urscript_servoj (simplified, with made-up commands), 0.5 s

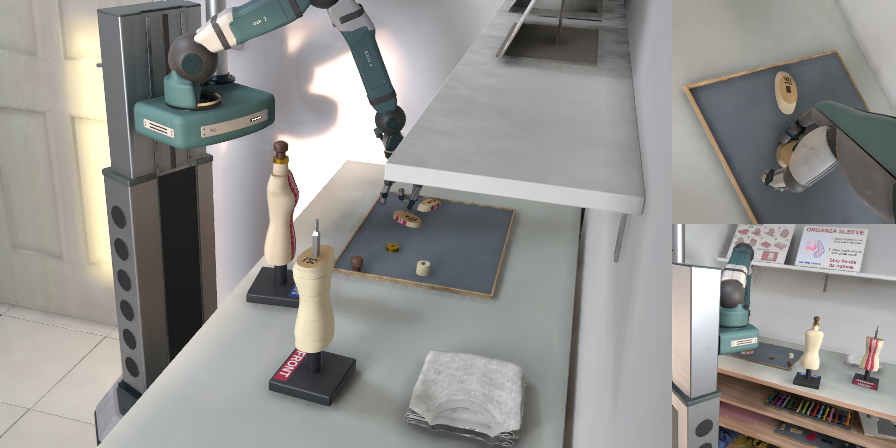R joints -47 54 103 8 0, 387 375 32, -26 -27 -93, 63 68 -37, 30, tips 15 16 124, 16 78 126, 6 43 75. Torso joints 730. Base. Camera 1542 -1178 861, -60 68 -42, 74 67 3
servoj([-0.8219, 0.9492, 1.7963, 0.1320, 0.0044])
rq_move(176)
set_thumb([0.015, 0.016, 0.124])
set_index([0.016, 0.078, 0.126])
set_middle([0.006, 0.043, 0.075])
set_torso([0.730])
set_base([0.000, 0.000, 0.0000])

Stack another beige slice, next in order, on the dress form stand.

servoj([-0.8081, 0.9070, 1.8560, 0.1131, 0.0063])
rq_move(172)
set_thumb([0.015, 0.013, 0.124])
set_index([0.015, 0.080, 0.125])
set_middle([0.006, 0.043, 0.074])
set_base([0.000, 0.000, 0.0001])
